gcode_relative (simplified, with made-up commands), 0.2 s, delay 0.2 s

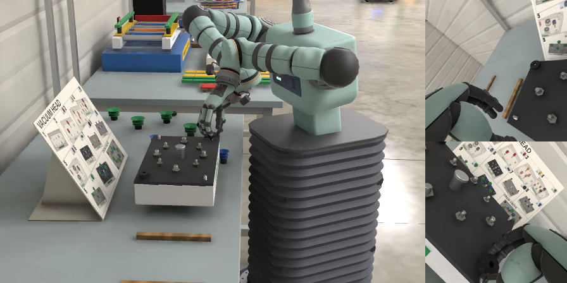R 395 90 124, 0 0 -100, 90 -43 0, 22, tips 11 22 104, 21 57 105, 6 56 105. L 471 290 219, 0 0 -100, -77 -64 0, 38, tips 13 -14 105, 20 -65 106, 5 -64 105. Base. Camera 1005 1622 750, -34 -86 -37, -93 37 0

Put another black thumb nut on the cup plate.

T1 G91 G1 X0.2 Y-0.5 Z-0.1 A0.0 B0.0 C-18.8 S6.6
